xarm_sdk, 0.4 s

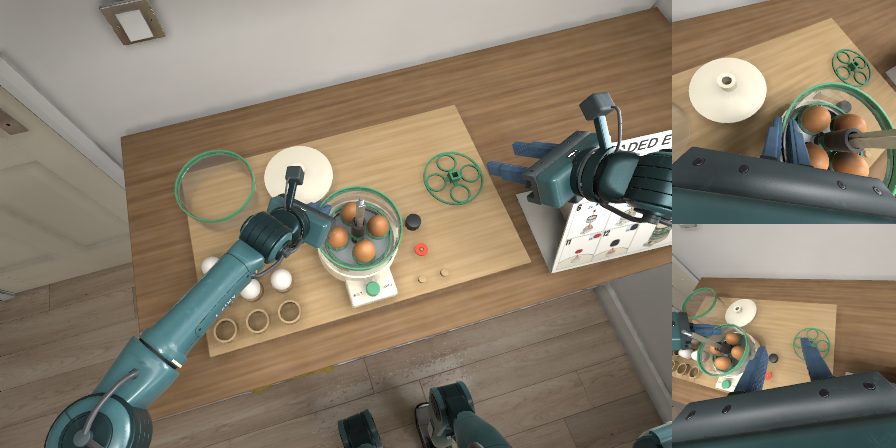R 518 -198 1157, 67 26 -69, 36 -93 0, 46. L 592 89 988, 43 -49 -76, -71 -70 5, 8. Base. Camera 293 134 1682, 35 -8 -93, -28 -96 -2
right.set_servo_cartesian([517.7, -198.1, 1157.2, -179.7, -46.2, 21.1])
right.set_gripper_position(355)
left.set_servo_cartesian([592.1, 89.3, 988.0, 176.2, -40.2, -42.9])
left.set_gripper_position(61)
base.move(0.0, 0.0, 0.0)

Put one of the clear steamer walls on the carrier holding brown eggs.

right.set_servo_cartesian([517.8, -198.0, 1157.3, -179.7, -46.2, 21.1])
left.set_servo_cartesian([592.1, 90.3, 988.0, 176.2, -40.2, -42.9])
left.set_gripper_position(169)
